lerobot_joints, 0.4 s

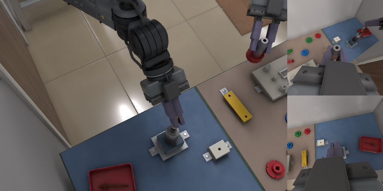R joints -4 10 -25 109 24 -58 2, 521 -160 220, 71 0 -71, 1 -100 0, 4. L joints -9 24 -12 118 -38 -34 30, 462 112 260, 63 -53 -56, -64 -77 0, 24. Torso joints 601. Camera 697 -345 914, -36 19 -91, 47 88 0
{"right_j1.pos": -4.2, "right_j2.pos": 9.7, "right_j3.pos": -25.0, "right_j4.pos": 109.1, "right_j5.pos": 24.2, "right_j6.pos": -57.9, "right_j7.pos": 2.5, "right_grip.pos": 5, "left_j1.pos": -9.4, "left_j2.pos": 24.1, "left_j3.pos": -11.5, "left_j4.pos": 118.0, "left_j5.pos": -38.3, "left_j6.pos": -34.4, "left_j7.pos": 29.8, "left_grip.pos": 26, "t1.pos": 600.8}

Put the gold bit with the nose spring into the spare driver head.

{"right_j1.pos": -4.7, "right_j2.pos": 9.4, "right_j3.pos": -24.7, "right_j4.pos": 107.7, "right_j5.pos": 23.4, "right_j6.pos": -56.2, "right_j7.pos": 3.0, "right_grip.pos": 0, "left_j1.pos": -9.4, "left_j2.pos": 24.1, "left_j3.pos": -11.5, "left_j4.pos": 118.0, "left_j5.pos": -38.3, "left_j6.pos": -34.4, "left_j7.pos": 29.9, "left_grip.pos": 0, "t1.pos": 600.9}
